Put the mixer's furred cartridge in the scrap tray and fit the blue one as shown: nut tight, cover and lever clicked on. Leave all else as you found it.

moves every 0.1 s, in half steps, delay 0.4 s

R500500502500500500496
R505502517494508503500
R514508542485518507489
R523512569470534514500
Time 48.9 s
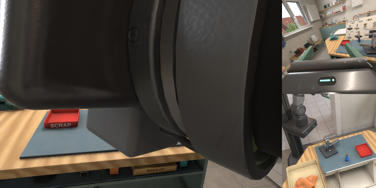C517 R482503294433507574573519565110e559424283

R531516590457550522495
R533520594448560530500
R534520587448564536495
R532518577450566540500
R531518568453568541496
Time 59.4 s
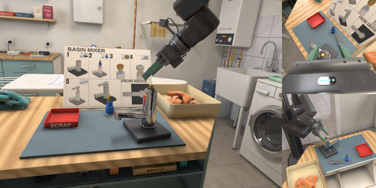C517 R508532410439575526536498593067e561428327

hold
hold
hold
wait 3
R500516500
R500530498498500500500
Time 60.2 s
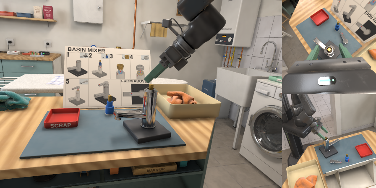C517 R509532404439576523535500594067e562426322

R500538498
R500536498
R500532498
R502524498
R502514498
hold
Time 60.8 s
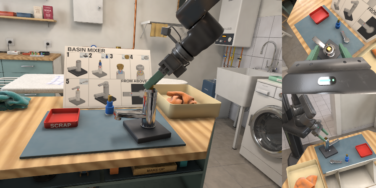C517 R509539405439576523535501594067e561427326

hold
R500498498500498500460
R500498498500498500460
R502498498502500500460
R502498498
R500498498500500500460
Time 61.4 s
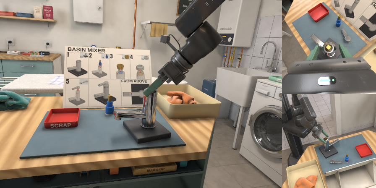C517 R509544405439576523535501594067e559429330

R500500500500500500490
R500498500500500500490
R500488500500500500490
R500474500
R500458498
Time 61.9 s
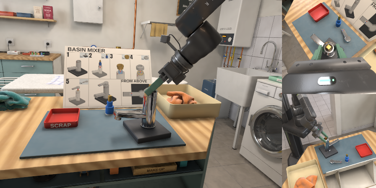C517 R509544404439576523535500594045e559429330

R499448496
R500450498
R500462498
R500480498
hold
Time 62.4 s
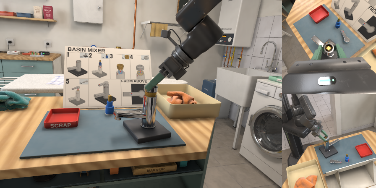C517 R509539405439576523535500594045e561427327

hold
R480494489
R455492478500498500500
R433508465500494500500
R417528458500492502500
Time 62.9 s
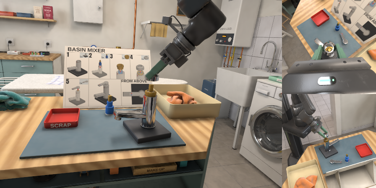C517 R509530404439576523535500594045e563426321

R411540455500492502500
R411544455500490500500
R413546455500488500500
R415550456500488502500
R415552456500488502500
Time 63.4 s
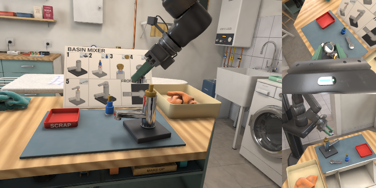C517 R495533398438576520531500595045e558426321

R417556458500488500500
R420558460500490500500
R421562459500490502500
R426566461498490502500
R433570465498490500500
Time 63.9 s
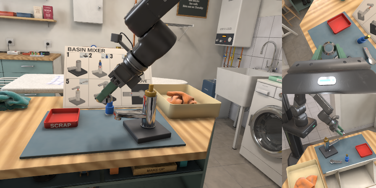C517 R471546386436575514521500598045e543431327

R449574475500492500500
R468572481
R486552490500498502500
R498530498500498500523
R504514499500500500500
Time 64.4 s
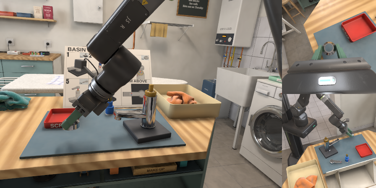C517 R449565375435576507511501599045e524442333

hold
hold
hold
R500498500
hold
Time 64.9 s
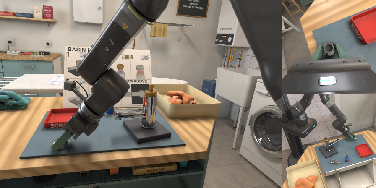C517 R445577373435576506509500600045e515450338

hold
hold
R504476499
R509452503498500500497
R531436513496502501500
R553430525492506499500
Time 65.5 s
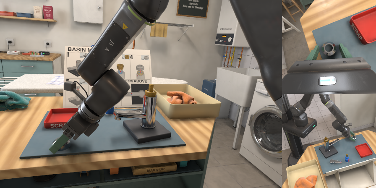C517 R444578373435576506509500600068e515450338

R567428531487506496500
R573432533486506490496
R575436535485508486500
R577438535487508482500
R579440534487510476500
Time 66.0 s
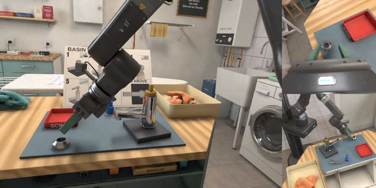C517 R453563377435576504512505599065e525442334

R579444534489514472496
R577448535492516469500
R575454535494518469500
R573458533496520468500
R571462534499520470500
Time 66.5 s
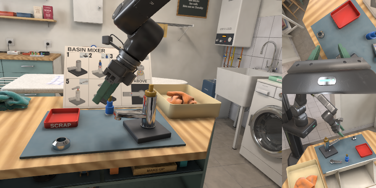C517 R474546387449586498522515596057e540433330

R571466534499522472500
R571472534499524472500
R571488532499524472500
R564506527497522474500
R544520518494514479500
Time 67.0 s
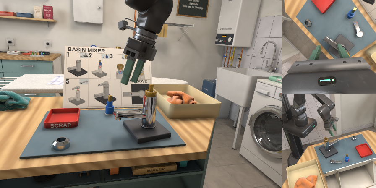C517 R494534396474597501543510590057e548430326

R524526508495508485500
R508518501496504491500
R502506498
hold
hold
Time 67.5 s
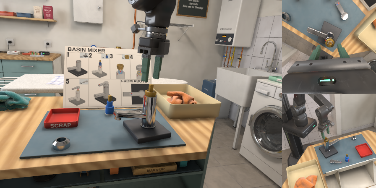C517 R510534404497600501560501580057e548431330

hold
R502498498
hold
R503498495
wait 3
R500512498
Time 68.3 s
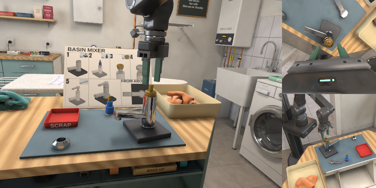C517 R510536404500600500561500580057e546432332

R500526498
R502532498
R502532498
R502528498
R502522498
R502510498
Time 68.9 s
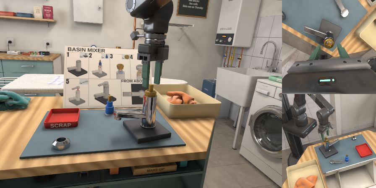C517 R510539404500600499561500580057e545433333

hold
hold
R500498498502500500460
R500500498502500500460
R502500498500500500460
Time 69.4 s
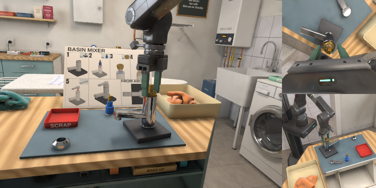C517 R511546404500600499561500580057e543434335

R502498498
hold
R502498498500500500462
hold
hold
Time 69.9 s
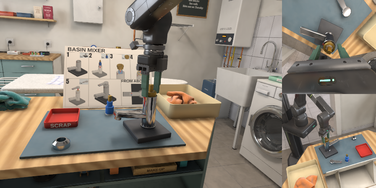C517 R511546404500600500561500580049e543434335

R502498498500476500500
R502498498500432500500
R502498498500400500500
R500498498500392500500
R500498498500392500500
R502498498498392500500
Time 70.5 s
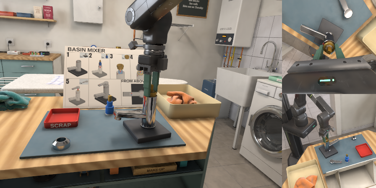C517 R511546404500600500548500587038e543434335

R502498498498392500500
R502498498498392500500
R502498498498392500500
R502498498498392500500
R502498498498392500500
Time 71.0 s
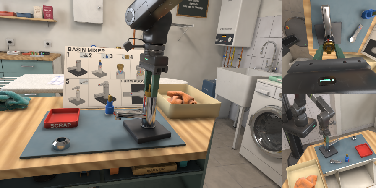C517 R511546404500600500450500587038e543434335

R502498498500392500500
R502498498500392500500
R502498498500392500500
R502498498500392500500
R502498498500392500500
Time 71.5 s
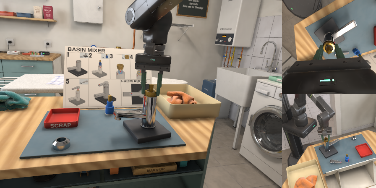C517 R510546404500600500400500501038e543434335

R502498498500392500500
R502498498500392500500
R502498498500392500500
R502498498500392500500
R502498498498394500500
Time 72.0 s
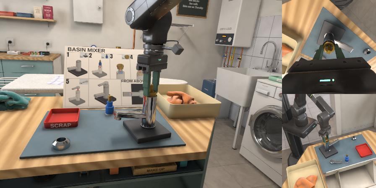C517 R510546404500600500448500415038e543434335

R502498498498392500500
R502498498500392500500
R502498498500392500500
R502498498500392500500
R502498498500392500500
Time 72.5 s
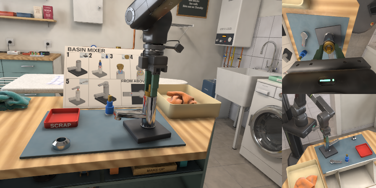C517 R510546404500600500546500411038e543434335

R502498498500392500500
R502498498500392500500
R502498498500418500500
R502498498500462500500
R502498498500490500500
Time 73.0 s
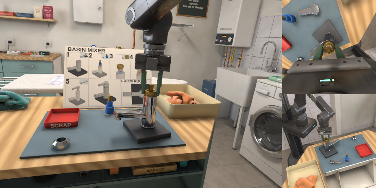C517 R510546404500600500600500495038e543434335

hold
hold
R502498498500500500510
R502498498500500500509
hold
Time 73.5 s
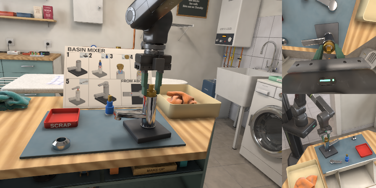C517 R510545404500600500591500542038e543434335

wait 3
R500498498500524500500
R500498498500568500500
R502498498500600500500
R502498498500608500500
R502498498500608500500
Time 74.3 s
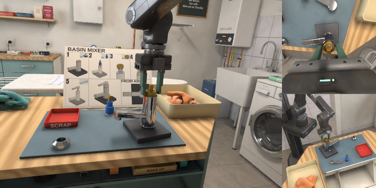C517 R511545404500600500591500542047e543434335

R502500498500608500500
R502500498500608500500
R502498498500608498500
R500498498500608498500
R500498498500610500500
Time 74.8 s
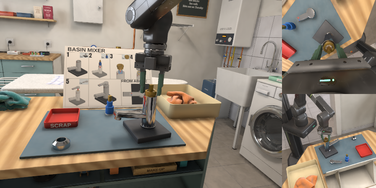C517 R510545404500600500591500458047e543434335

R502498498500610500500
R502498498500608500500
R502500498502608500500
R502498498502608500500
R502498498500608500500
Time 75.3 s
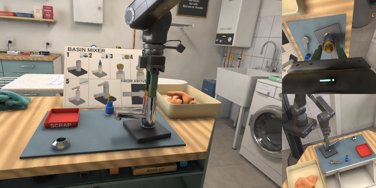C517 R510545404500600500509500400047e543434335

R500498498500608500500
R500498498500608500500
R502498498500608500500
R502500498500608500500
R502500498500608500500
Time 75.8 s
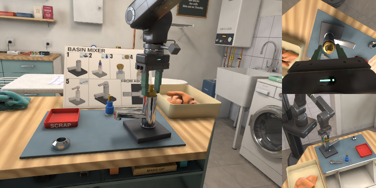C517 R511545404500600500419500442047e543434335

R502498498500610500500
R502498498502610500500
R500498498502608500500
R500498498500608500500
R502498498500608500500
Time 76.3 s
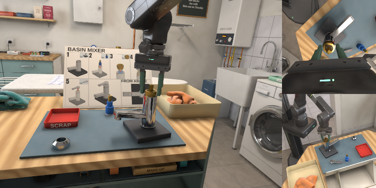C517 R510546404500600499408500540047e543434335

R502498498500608500500
R502498498502608500500
R502498498502608500500
R500498498500584500500
R500498498500540500500
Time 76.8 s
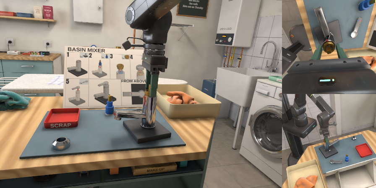C517 R510545404500600500489500599047e543434335

R502500498
hold
R502498498500500500460
R502498498500500500460
R502498498500498500460
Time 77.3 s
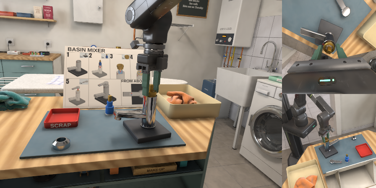C517 R510545404500600500563500577047e543434335

hold
R500498498500500500490
R500498498500500500490
R500498498500476500490
R500498498500432500500
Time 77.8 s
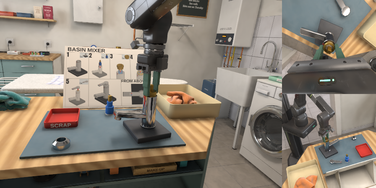C517 R511545404500600500563500578038e543434335

R500498498500402502500
R500498498500392502500
R500498498500390500500
R502498498500392500500
R502496498500392500500
R502496498498392500500
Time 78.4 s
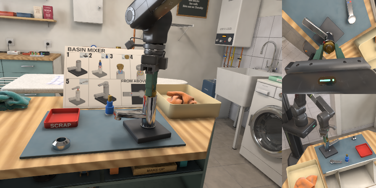C517 R511545404500600500524500597038e543434335

R502496498498392500500
R501496496500390500500
R501496496500390500500
R501496496500392500500
R501496496498392500500
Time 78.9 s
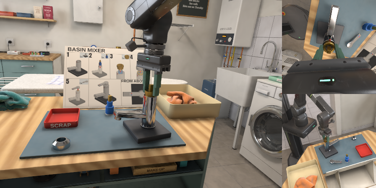C517 R511545404500600500428500570038e543434335

R501496496498392500500
R501496496500392500500
R502496498500390500500
R502494498500390500500
R502494498500392500500
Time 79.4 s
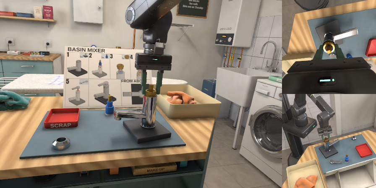C517 R510545404500600500404500473038e543434335

R502494498500392500500
R502494498500392500500
R502494498500392500500
R502494498500392500500
R502494498500390500500
